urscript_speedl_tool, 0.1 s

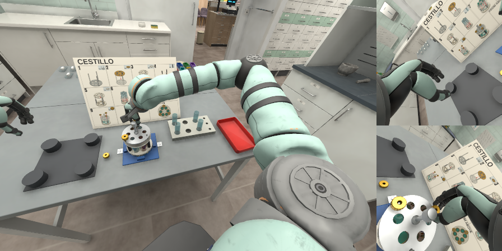R -173 379 371, 0 100 0, -72 0 69, 17, tips 13 24 105, 21 53 105, 5 54 105. L -417 293 244, 0 100 0, 30 0 -95, 29, tips 12 -19 104, 20 -61 105, 5 -61 105. Base. Camera 496, 7 71 70, 100 -9 0

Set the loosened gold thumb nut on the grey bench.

speedl(in_tool([0.000, 0.000, 0.000, 0.06, 0.08, -1.54]), a=5) # right
rq_move(248) # right
set_thumb([0.000, 0.040, -0.009]) # right
set_index([0.001, -0.022, -0.009]) # right
set_middle([0.000, -0.013, 0.002]) # right
speedl(in_tool([-0.004, 0.000, 0.001, 0.00, 0.00, 0.00]), a=5) # left
rq_move(161) # left
set_thumb([0.000, 0.000, 0.000]) # left
set_index([0.000, 0.000, 0.000]) # left
set_middle([0.000, 0.000, 0.000]) # left
set_base([0.000, 0.000, 0.00])
